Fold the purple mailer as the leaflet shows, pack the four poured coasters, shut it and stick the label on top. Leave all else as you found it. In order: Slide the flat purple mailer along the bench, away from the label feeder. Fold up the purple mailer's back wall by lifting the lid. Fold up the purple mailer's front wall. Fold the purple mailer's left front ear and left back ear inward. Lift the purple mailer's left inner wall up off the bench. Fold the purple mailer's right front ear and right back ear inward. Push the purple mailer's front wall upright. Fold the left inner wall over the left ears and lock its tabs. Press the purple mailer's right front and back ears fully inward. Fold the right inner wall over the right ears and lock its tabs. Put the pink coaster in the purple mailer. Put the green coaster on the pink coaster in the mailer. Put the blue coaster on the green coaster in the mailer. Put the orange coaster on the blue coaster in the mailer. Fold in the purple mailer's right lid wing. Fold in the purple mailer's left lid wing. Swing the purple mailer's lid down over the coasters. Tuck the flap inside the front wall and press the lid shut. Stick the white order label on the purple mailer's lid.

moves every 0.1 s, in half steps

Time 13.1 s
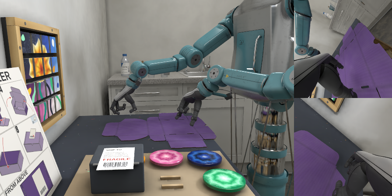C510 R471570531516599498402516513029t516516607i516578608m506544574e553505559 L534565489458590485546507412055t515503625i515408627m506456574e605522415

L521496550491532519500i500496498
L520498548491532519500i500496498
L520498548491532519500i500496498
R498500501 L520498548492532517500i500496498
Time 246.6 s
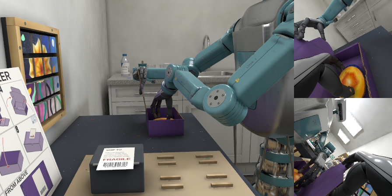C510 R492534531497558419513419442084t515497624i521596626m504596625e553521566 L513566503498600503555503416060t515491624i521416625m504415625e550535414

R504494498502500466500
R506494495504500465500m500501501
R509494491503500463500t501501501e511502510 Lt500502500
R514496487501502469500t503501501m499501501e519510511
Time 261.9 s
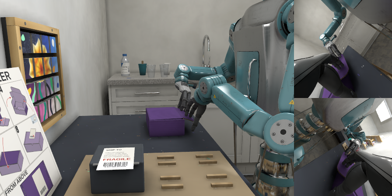C510 R537565528474592471513474404084t515497625i521596626m503597624e610528585 L540565481472592527497527404083t515502625i521404625m503403625e578547382

R496524500m502499501 L495522498497498499500
R496510500 L497508499m501502501
R497480499m501496501 L497482499
R496452500m500495502 L496452500m500504501
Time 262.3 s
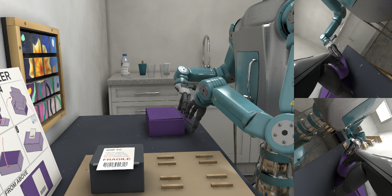C510 R537565528474592472513474404085t515497625i521596626m505598625e610528585 L540565480472592526498527404084t515502625i521404625m505402625e579547382

R491428500m499496501 L491428500
R487416500 L488416499m500501500e456490523
R480412500 L481412498m500499499e448484526
R477418498502502499500m500501500 L480416500499500498500
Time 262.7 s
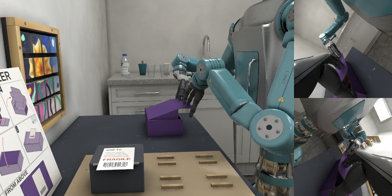C510 R534549528474593473513476404083t515497625i521596626m504594626e604523589 L537549480472593525498526403082t515502625i521404625m504405625e570545387

R476444487509512496500 L498442505492500488500m500499500
R476474476516522492500m500502499 L521470512487498477500
R474490473522528490500 L534484515485498474500
R474492473523530492500 L534486515486498471500e463484539
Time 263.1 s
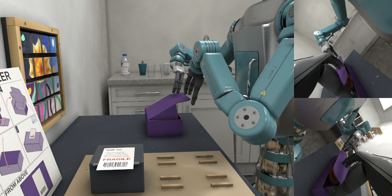C510 R529541525476596487499486401084t515497625i521596626m504596625e594519591 L540540482484597518502519402083t515502625i521404625m504404625e560542395

R473492471523530492500 L530492512488498470500e460476523
R473492471522528490500 L527498511490498469500e465474510
R473490471522528490500 L523506507494500468500e478482499
R473492471523530492500 L518516505498500468500e496496495
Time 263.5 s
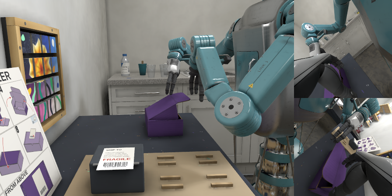C510 R524539520482598508478504403084t515497625i521596626m504596625e580520587 L547540484506599511506510401083t515502625i521404625m504404625e553537398

R473492471524530491500 L514522502501500469500
R474492473524528491500 L513520500502500471500
R474492473523528492500 L506512499502500481500
R474494473522528490500e426486446
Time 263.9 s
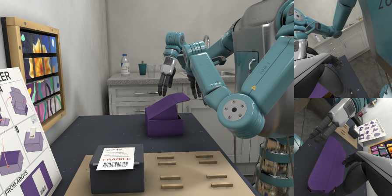C510 R518538515493596528459522412084t515497625i521596626m504596625e563521576 L550543484525596511508509401083t515502625i521404625m504404625e555539398

R471494472522528490500e428466454
R469494472523528492500e430454460 L500500500
R468498473523528492500e434450458
R463508473523528492500e441450455
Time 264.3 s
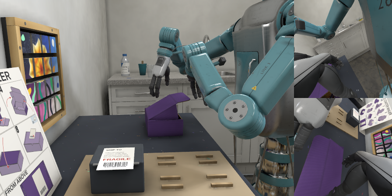C510 R512537510507590544444540427084t515497625i521596626m504596625e548512566 L550543484525596511508510401083t515502625i521404625m504404625e556539397

R451528475521524492500e451454457
R440546480515520495500e463466460
R441556488507512497500e479488470
R451552494
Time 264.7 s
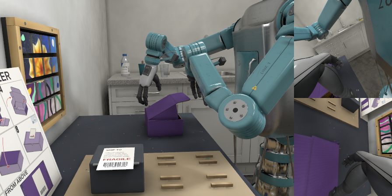C510 R501545506519583552436551442084t515497625i521596626m504596625e539505558 L550543484525596511508510401083t515502625i521404625m504404625e556539397

R472534498
hold
R500502500
hold
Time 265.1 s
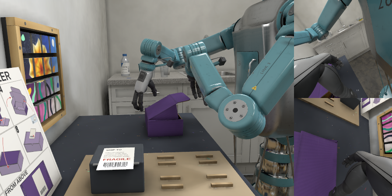C510 R498549505518583552436550442084t515497625i521596626m504596625e539506556 L550543484525596512508510401083t515502625i521404625m504404625e556539397

R500504500
R500522500 L496504500
R500542500500498500500 L491508500
R504546503498492501500 L488512499
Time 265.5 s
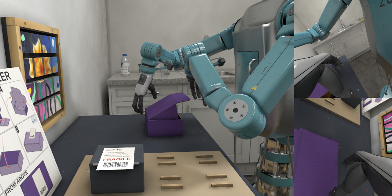C510 R498553505518584552437550441084t515497625i521596626m504596625e540508556 L549544484525596512508510401083t515502625i521404625m504404625e556539397

R509536505495484504500 L488512497
R515520508493478508500 L489510496
R516508510491476509500 L490508498500502500500
R511502508494482505500 L487508500
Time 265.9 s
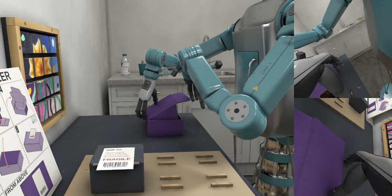C510 R500558507507586550443545431084t514497625i521596626m504596625e544511562 L547546484525596511508510401083t515502625i521404625m504404625e556539396

L480510500
L482514500
L488520499
R500502500502500499500t502500499i500499500 L488524497498498501500m498500500
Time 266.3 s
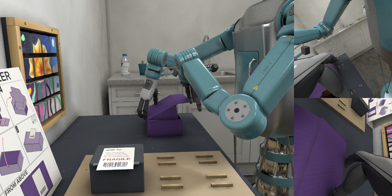C510 R500558507505587549445543428084t514497625i521597625m504596625e545511563 L545549484526596512506510401083t515502625i521404625m507404625e556539396

L483524497
R499502498503498496500 L479524499
R501502497503496496500i502498500 L478522499
R501500497503496496500 L475520499
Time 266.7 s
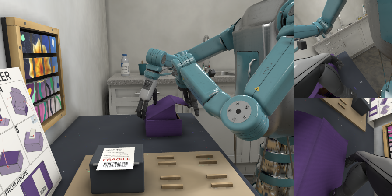C510 R500558507505586551446545429085t514497624i519598625m504596625e544511562 L542553483525596511506510401083t515502625i521404625m508405625e557539395

R504500498503496496500t502500501i503497501 L475520499499496503500m496499499
R504502498i503496501 L475518499499496507500m495498499
Rt503500501i504496501 L475514499498496514500
Ri504495501 L475510499499496521500m494498500
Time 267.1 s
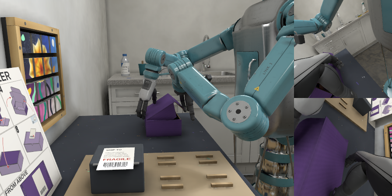C510 R499558507505585552448547429085t514497624i520597625m504596625e544510561 L538557483520597510505509401083t515502625i521404625m506404625e557539395

L475508499499496522500m494499500
L475508499499496525500m494499500
Rt504502500 L478506499499496527500
L487500500500496520500
